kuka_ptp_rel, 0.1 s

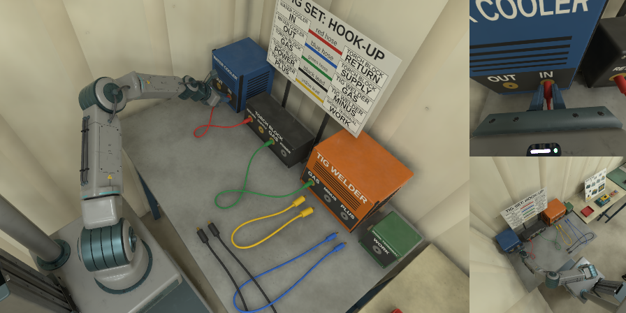R joints -61 63 -45 81 -10 11 -116, 725 332 921, 78 -9 -62, -10 -99 1, 16. Torso joints 529. Base. Camera 79 -389 1852, 42 41 -81, 75 -66 5

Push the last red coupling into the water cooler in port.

GRIP(0.2)
